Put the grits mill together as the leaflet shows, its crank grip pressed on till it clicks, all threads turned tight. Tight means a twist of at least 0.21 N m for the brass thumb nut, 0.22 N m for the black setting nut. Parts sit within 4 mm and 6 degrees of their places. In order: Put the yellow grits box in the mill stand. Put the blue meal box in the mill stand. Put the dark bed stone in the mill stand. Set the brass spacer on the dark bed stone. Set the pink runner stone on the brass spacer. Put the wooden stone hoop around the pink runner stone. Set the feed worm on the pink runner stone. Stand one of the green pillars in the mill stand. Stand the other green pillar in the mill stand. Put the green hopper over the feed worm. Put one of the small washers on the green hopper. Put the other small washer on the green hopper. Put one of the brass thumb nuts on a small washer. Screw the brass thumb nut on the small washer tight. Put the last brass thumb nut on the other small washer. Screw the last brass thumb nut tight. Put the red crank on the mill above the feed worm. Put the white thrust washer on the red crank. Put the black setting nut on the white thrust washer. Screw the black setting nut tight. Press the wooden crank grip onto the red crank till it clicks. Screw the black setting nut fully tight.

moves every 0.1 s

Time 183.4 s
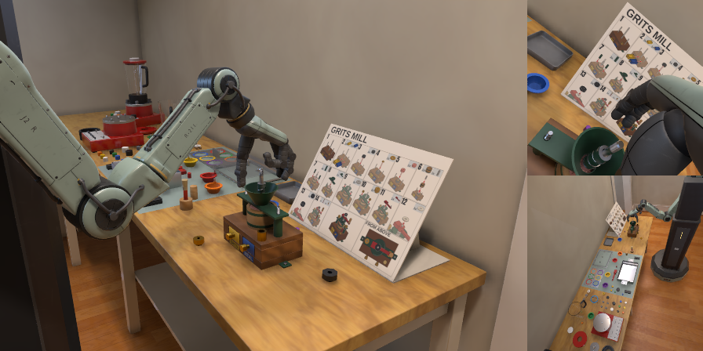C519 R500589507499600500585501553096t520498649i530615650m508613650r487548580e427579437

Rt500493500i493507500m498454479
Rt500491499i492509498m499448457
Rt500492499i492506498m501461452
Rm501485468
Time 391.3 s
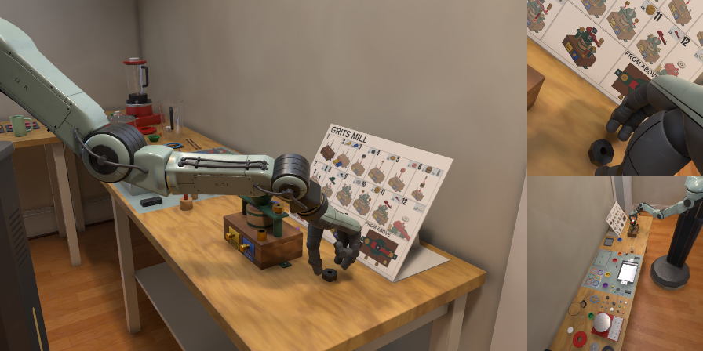C519 R537628469500600499585500553046t519524649i531589650m508589650r487548580e429560460

R500517503
R501512501
R500508500500499499500
hold
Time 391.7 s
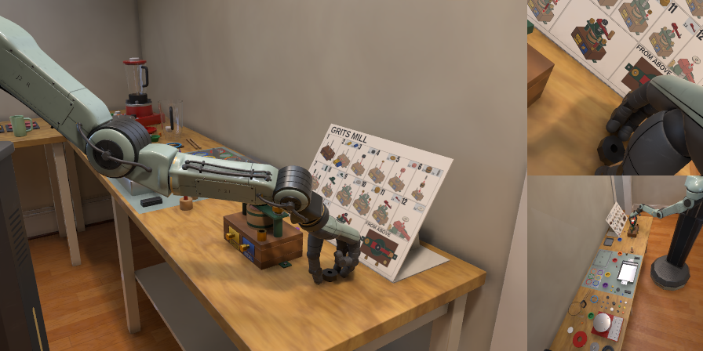C519 R538633470500600499583500555046t519524649i531589650m508589650r487548580e431558459

hold
Rt500503500i500499500m500498500
Rt500506500i500495500m500495500
Rm500495500
Rt500505500i500495500m500495500
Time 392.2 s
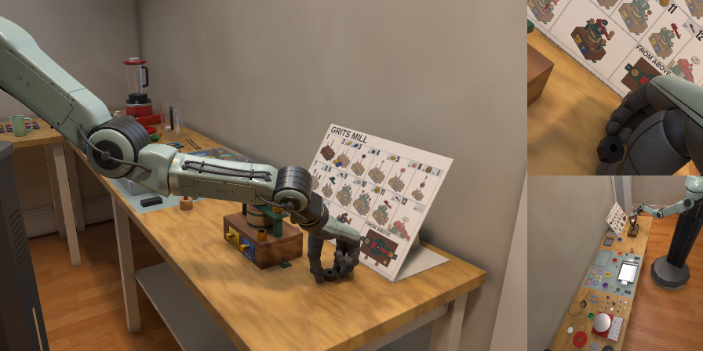C519 R538633470501600499583500555037t519529649i531585650m508584650r487548580e431558459

Rt500504500i500495500m500495500
Rt500504500i500495500m500495500
Rt500504500i500495500m500495500
Rt500502500i500499500m500499500
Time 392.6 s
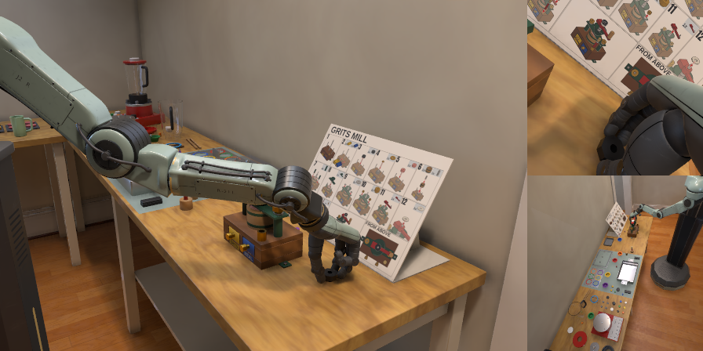C519 R538633470501600499583500555029t519531649i531580650m508579650r487548580e431558459

Rt501507498i500498499m500498498r500500498
Rt501512497i499496499m500496498r500500496
Rt501513497i499495499m500494498
Ri499493498m500493498r500500496
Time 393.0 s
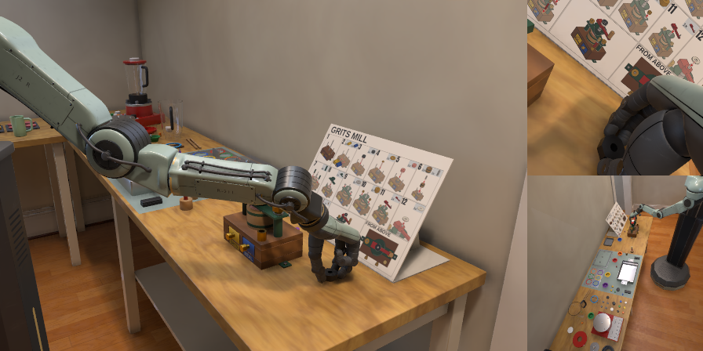C519 R538633470501600499583500555027t519533648i531580650m508580650r487548576e431558459

Rt501512497r500500497
Rr500500497
Rr500501497
R500498500
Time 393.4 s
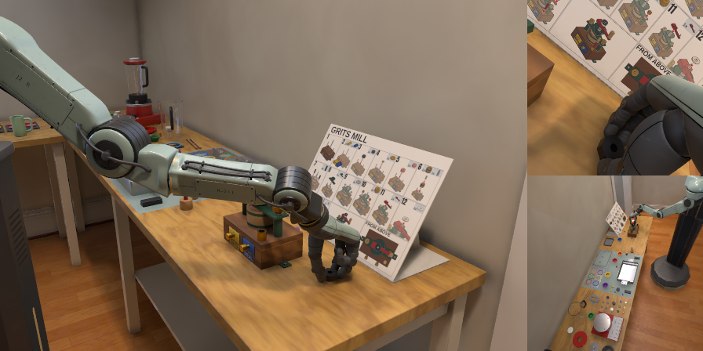C519 R538633470501600499583500555027t519533649i531579650m508579650r487549572e431558459

R499489501i499494499r500501497
R498479503
R496469509500498500500r500501497
R493462515500497500500
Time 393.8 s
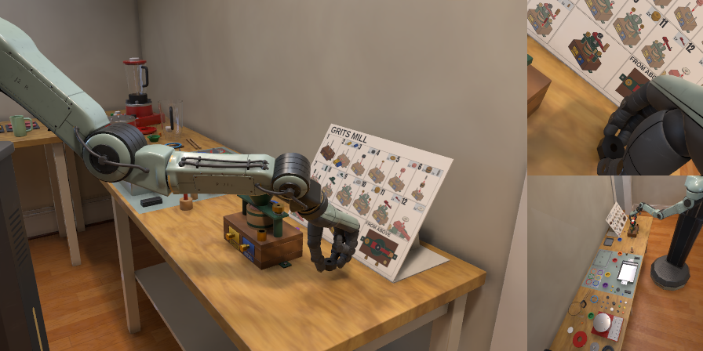C519 R537624472501600499583499556027t520533648i531580650m508579650r487550569e429561460

R491458520500496501500
R490458523500495501500r500502499
R490457523500495501500
R489458523501495501500
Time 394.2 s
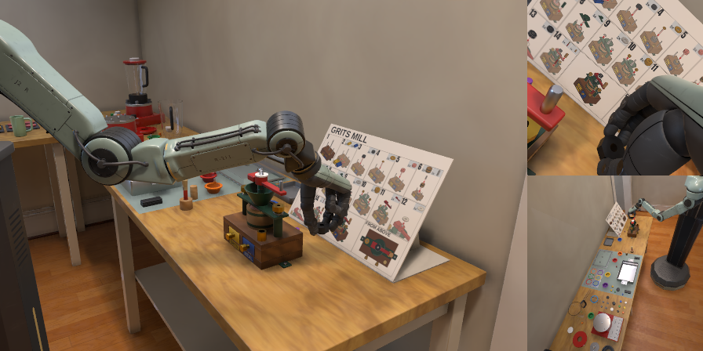C519 R532606481501600499579500561027t520533648i531580650m508579650r486552567e426563464

R489457524501495501500
R489458524500494501500
R486459524500494501500
R482462524500495501500
